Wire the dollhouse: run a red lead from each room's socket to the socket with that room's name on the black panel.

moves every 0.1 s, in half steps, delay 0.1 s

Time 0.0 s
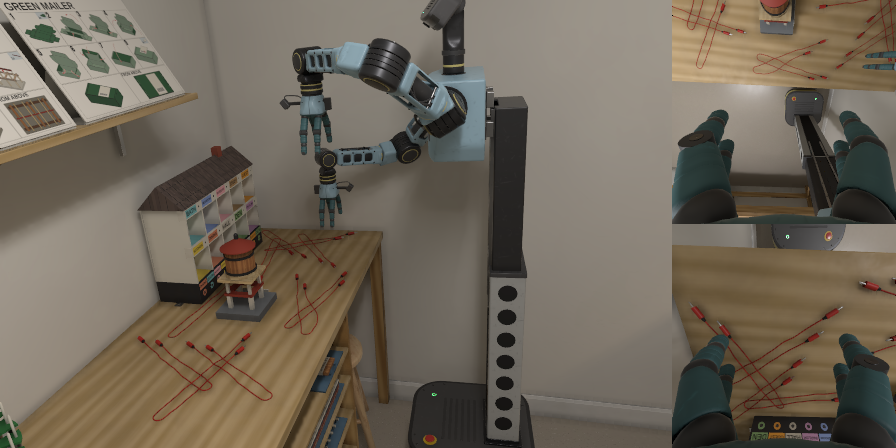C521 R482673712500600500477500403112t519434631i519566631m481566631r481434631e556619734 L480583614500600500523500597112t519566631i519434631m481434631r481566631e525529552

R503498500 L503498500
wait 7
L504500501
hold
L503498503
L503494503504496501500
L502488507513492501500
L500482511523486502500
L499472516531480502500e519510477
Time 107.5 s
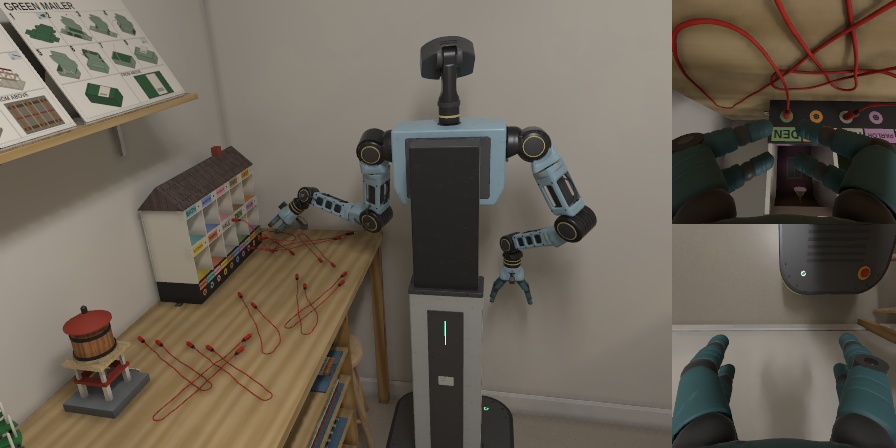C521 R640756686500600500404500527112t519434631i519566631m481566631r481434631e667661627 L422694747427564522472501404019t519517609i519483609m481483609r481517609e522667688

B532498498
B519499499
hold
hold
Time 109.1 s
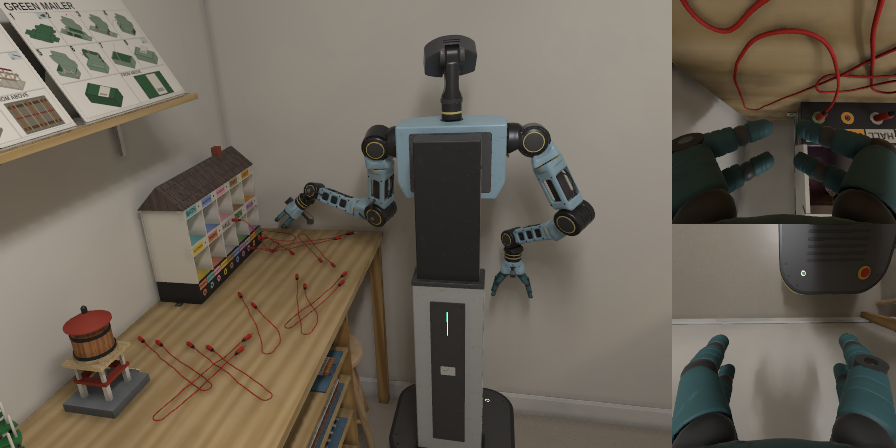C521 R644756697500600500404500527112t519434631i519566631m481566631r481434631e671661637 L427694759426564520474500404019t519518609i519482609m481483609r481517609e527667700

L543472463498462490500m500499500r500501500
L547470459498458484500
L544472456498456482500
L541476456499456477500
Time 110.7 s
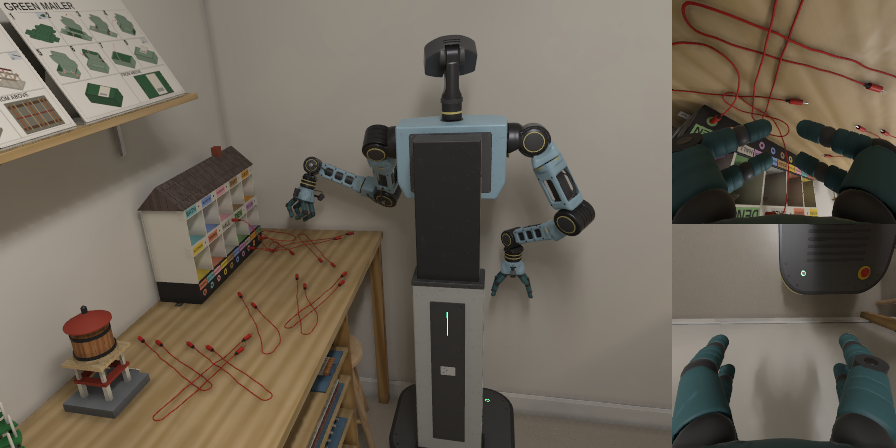C521 R644756697500600500404500527112t519434631i519566631m481566631r481434631e671661637 L449682731465590473562500422020t519518609i519482610m481481609r481519609e536656720

L506498462495454506500
L502502463489454509500
L498504468486456509500
L495508470482458510500
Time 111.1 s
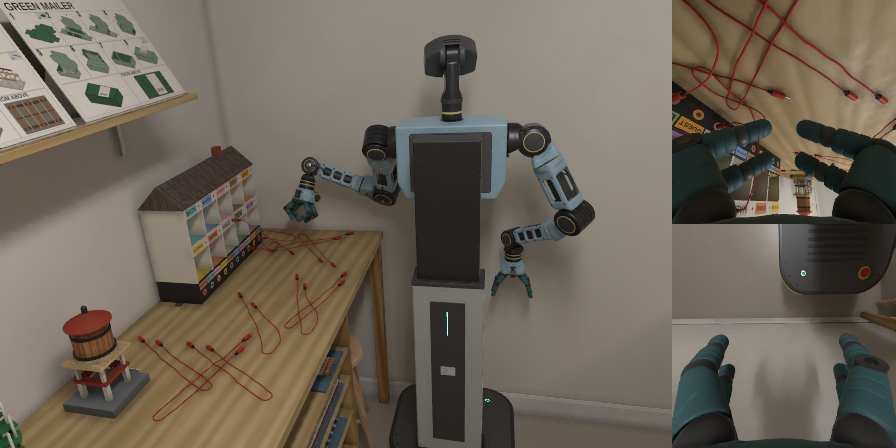C521 R644756697500600500404500527112t519434631i519566631m481566631r481434631e671661637 L450682725471587461581501441020t519518609i519482610m481481609r481519609e535655722

L492510473482458510500
L489514476479458511500
L485516478478458509500
L481520482479458508500e455484521
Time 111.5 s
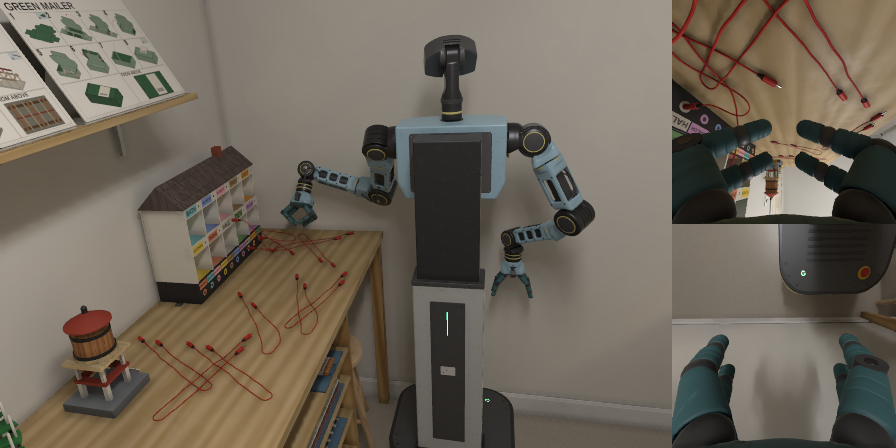C521 R644756697500600500404500527112t519434631i519566631m481566631r481434631e671661637 L448684720478581445593500462020t519518609i519482610m481481609r481519609e531655722

L478524485480458506500e450474530
L474532489483458503500e437472529
L470536491484458502500e424474519
L469538495489462500500
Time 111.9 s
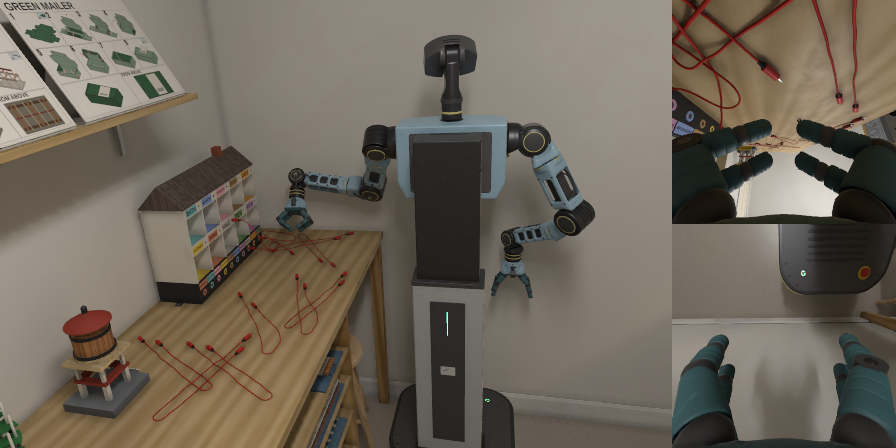C521 R644756697500600500404500527112t519434631i519566631m481566631r481434631e671661637 L445688718491573432599500486020t519518609i519482610m481481609r481519609e523651726

L470536497493466502500
L474530498497474500500
L483522498500480500500
L490512499
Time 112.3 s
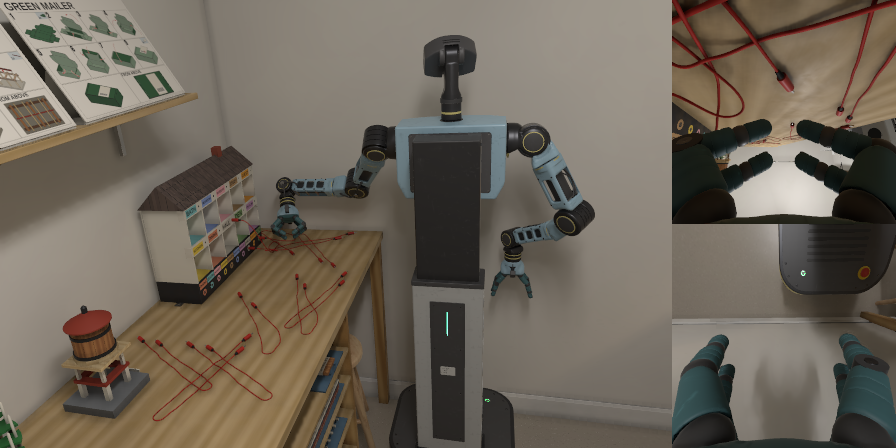C521 R644756697500600500404500527112t519434631i519566631m481566631r481434631e671661637 L440694717504569428600500506020t519518609i519482610m481481609r481519609e509648727

hold
L500500500501498501500
hold
hold
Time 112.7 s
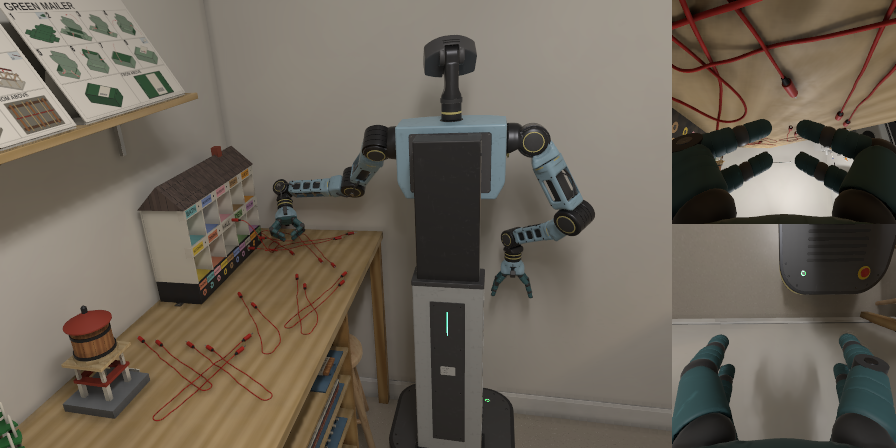C521 R644756697500600500404500527112t519434631i519566631m481566631r481434631e671661637 L440696718507569428600500509020t519518609i519482610m481481609r481519609e505646727

L500500497
hold
L501514496
L504540496
L505558494
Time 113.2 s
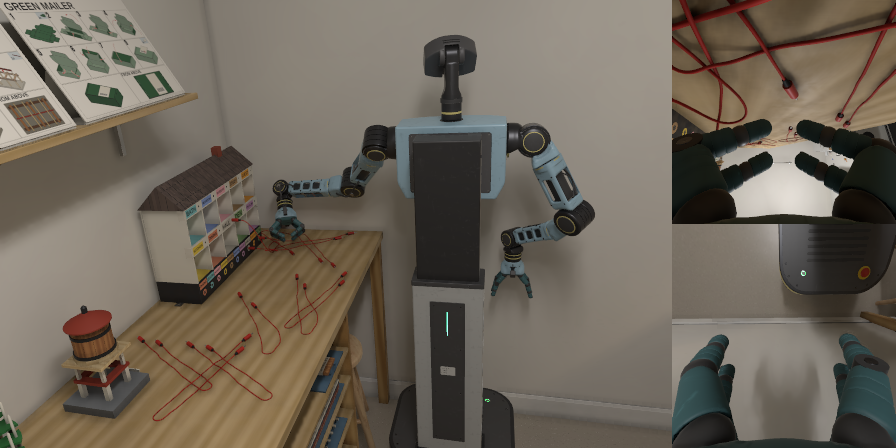C521 R644756697500600500404500527112t519434631i519566631m481566631r481434631e671661637 L439697718507569428600500510020t519518609i519482610m481481609r481519609e505646727

L505562494
L504550496
L503534497
L503520497
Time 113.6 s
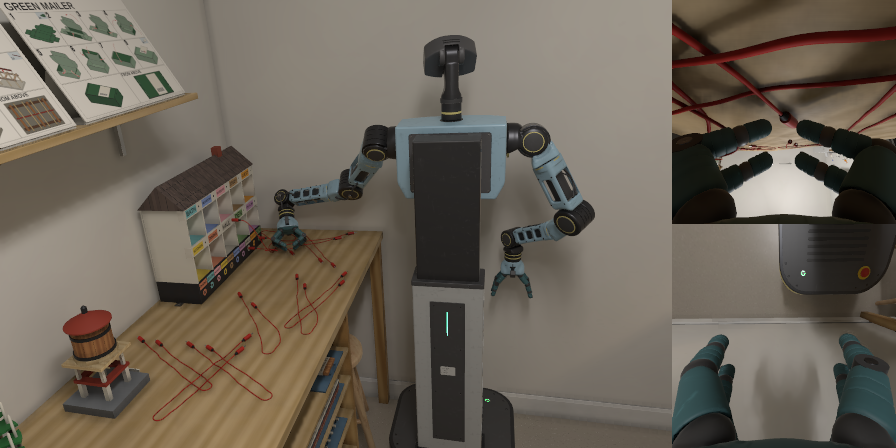C521 R644756697500600500404500527112t519434631i519566631m481566631r481434631e671661637 L440706717507569428600500510020t519518609i519482610m481481609r481519609e503648725

hold
L501504499
hold
Lt500495500i500505500m500505500r500495500
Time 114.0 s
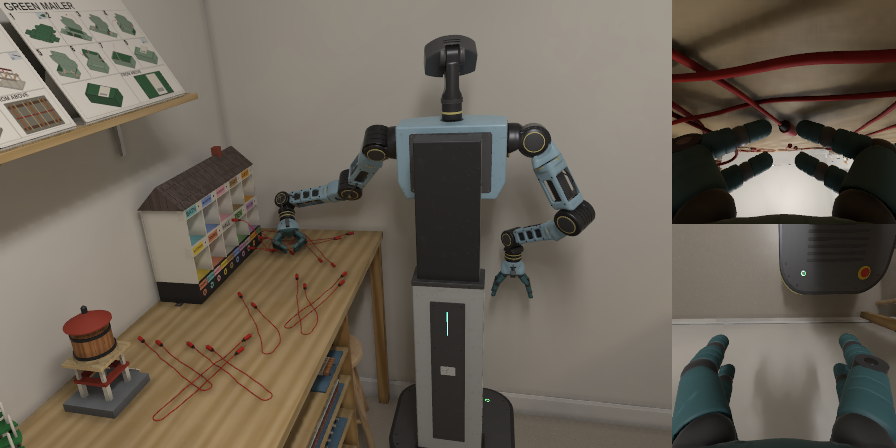C521 R644756697500600500404500527112t519434631i519566631m481566631r481434631e671661637 L440708717507570428600500510020t519518609i519482609m481481609r481519609e502648724

hold
Lm500505500r500495500
Lt500496501i500505501m500505500r500495500
Lt500496501i500504501m500505500r500495500
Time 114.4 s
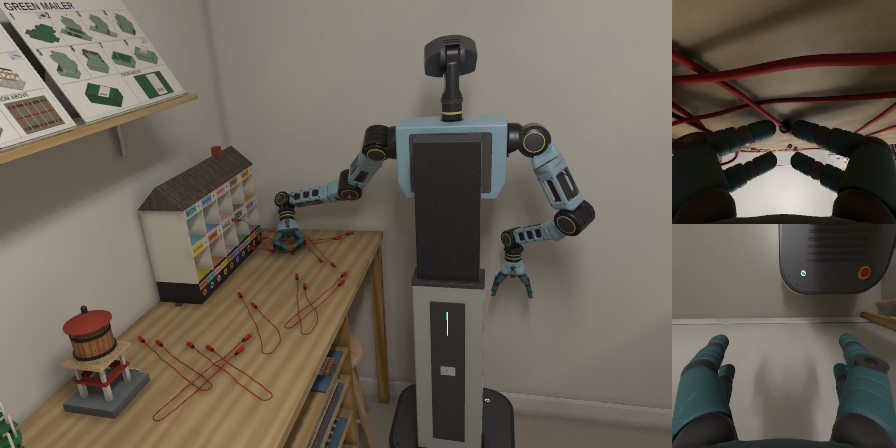C521 R644756697500600500404500527112t519434631i519566631m481566631r481434631e671661637 L440708717507570429600500510012t519514608i519486608m481486609r481514609e502648724

Lt500496501i500504501m500505500r500495500
Lm500505500r500495500
Lt500501500i500499500m500505500r500495500
Lm500505500r500495500
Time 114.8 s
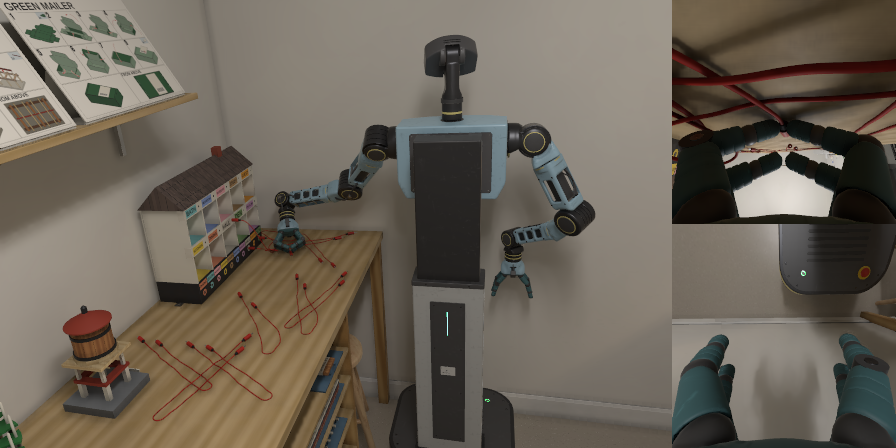C521 R644756697500600500404500527112t519434631i519566631m481566631r481434631e671661637 L440708717507570429600500510004t519510609i519489609m481491609r481508609e502648724

Lt500498499i500502498m500501498r500499498
Lt500496499i500505498m500503497r500497497
Lt500496499m500503496r500497496
L501496499t500498500i500504499m500502498
